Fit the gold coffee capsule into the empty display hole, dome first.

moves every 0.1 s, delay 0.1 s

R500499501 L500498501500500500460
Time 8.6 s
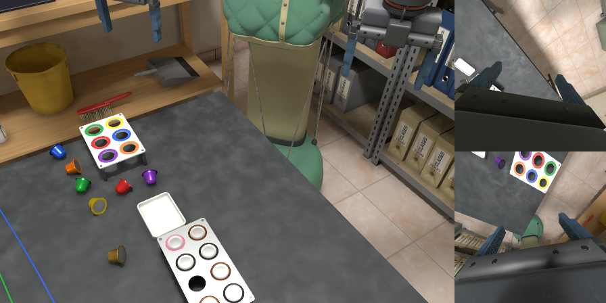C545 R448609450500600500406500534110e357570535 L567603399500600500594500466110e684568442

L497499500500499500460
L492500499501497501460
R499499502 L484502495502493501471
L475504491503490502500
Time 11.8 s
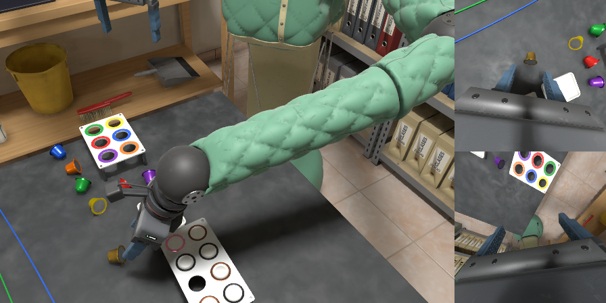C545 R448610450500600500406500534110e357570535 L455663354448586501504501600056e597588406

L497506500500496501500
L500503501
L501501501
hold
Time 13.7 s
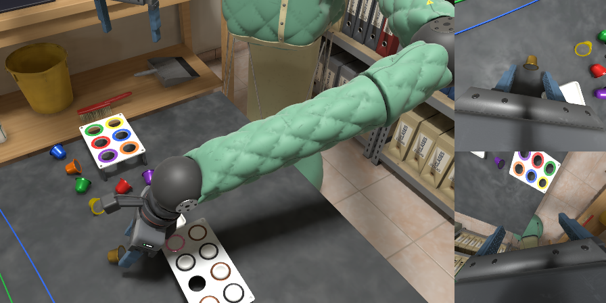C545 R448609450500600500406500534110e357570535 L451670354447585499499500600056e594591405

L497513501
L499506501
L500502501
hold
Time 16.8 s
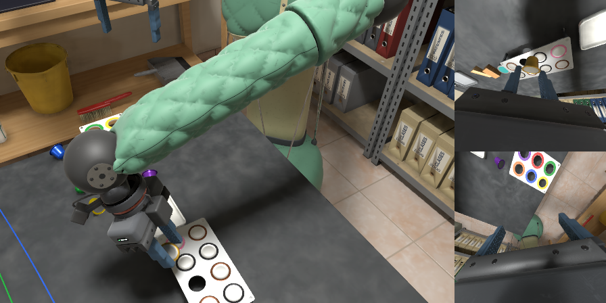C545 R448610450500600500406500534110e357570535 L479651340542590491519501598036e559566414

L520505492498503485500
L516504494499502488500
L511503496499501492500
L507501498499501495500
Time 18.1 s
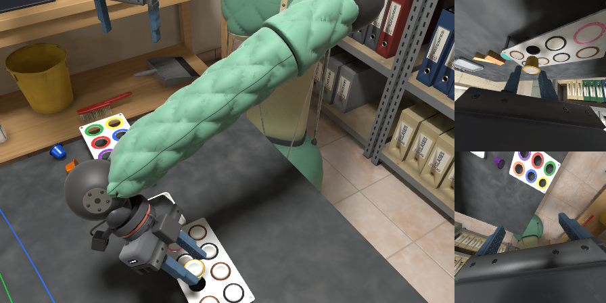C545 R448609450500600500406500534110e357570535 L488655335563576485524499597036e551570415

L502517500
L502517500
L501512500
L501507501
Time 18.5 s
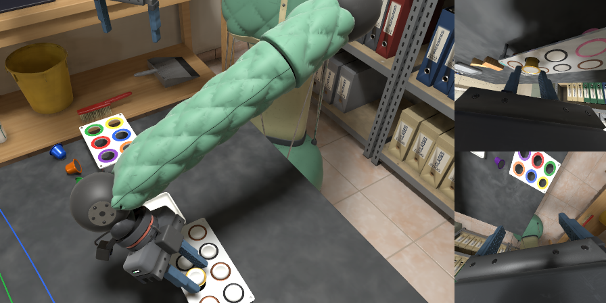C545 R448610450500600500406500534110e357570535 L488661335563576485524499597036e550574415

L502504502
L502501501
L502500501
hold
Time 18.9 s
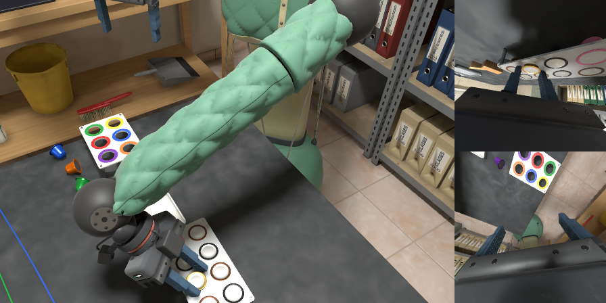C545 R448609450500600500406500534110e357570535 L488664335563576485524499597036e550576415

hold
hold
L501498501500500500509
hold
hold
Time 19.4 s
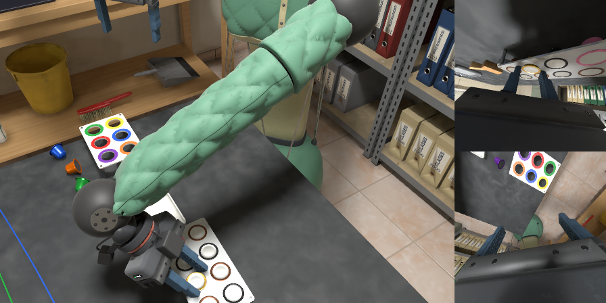C545 R448609450500600500406500534110e357570535 L488664335563576485524499597045e550576415

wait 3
L502495501
L501490501
L499481501
L497474502
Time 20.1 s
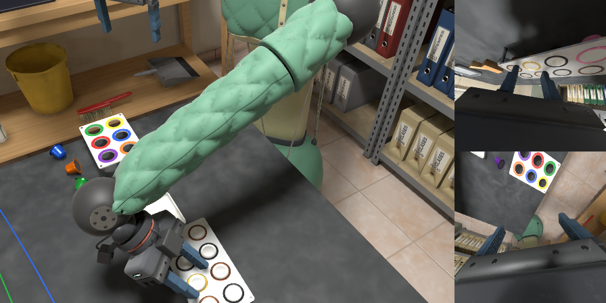C545 R448610450500600500406500534110e357570535 L488663335563576485524499597045e550575415

L493465503e482495507
L489461504
L487463505
L490472504
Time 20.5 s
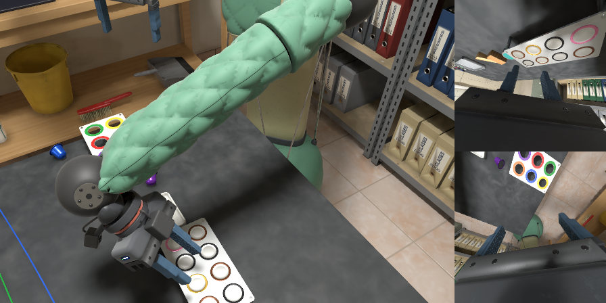C545 R448609450500600500406500534110e357570535 L485650336563576485524499597045e548568417

L494484502
L498492501
L501497501
hold
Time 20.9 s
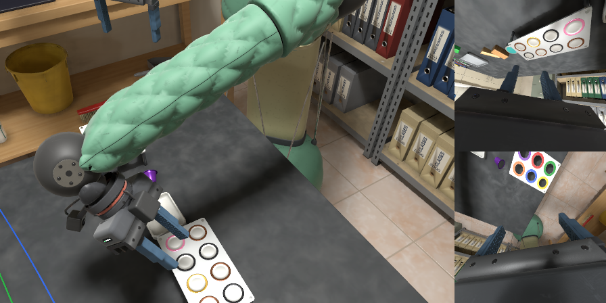C545 R448609450500600500406500534110e357570535 L481642337563576485524498597045e546565418

hold
hold
hold
hold
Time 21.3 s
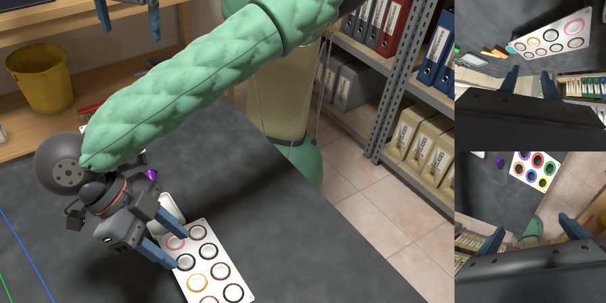C545 R448609450500600500406500534110e357570535 L481642337563576485524499597045e546565418

hold
hold
hold
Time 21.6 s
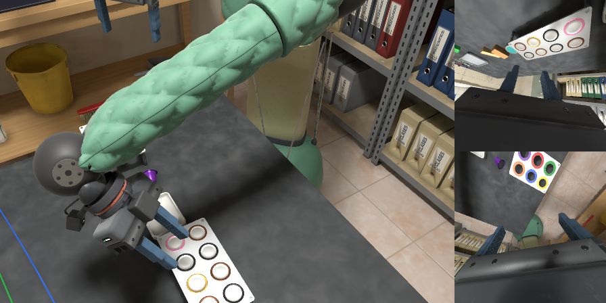C545 R448609450500600500406500534110e357570535 L481642337563576485524499597045e546565418

hold
hold
hold
hold
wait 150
done
